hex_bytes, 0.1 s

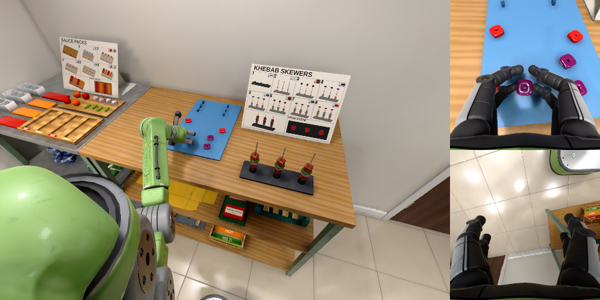R 546 728 6, 0 100 0, -88 0 48, 126, tips 18 -74 147, 18 74 147, -18 74 147, -18 -74 147. L -172 591 660, 26 71 66, 93 0 -37, 7, tips 18 13 145, 18 -10 144, -18 -21 147, -18 21 146. Base. Head 29 46. Camera 1488, 0 72 70, 100 0 0

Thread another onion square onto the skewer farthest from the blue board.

80080080080080080000080080080080080080080080080080080080084A8157C1800800800F4F800800800800800800800800800800800800800800800800800
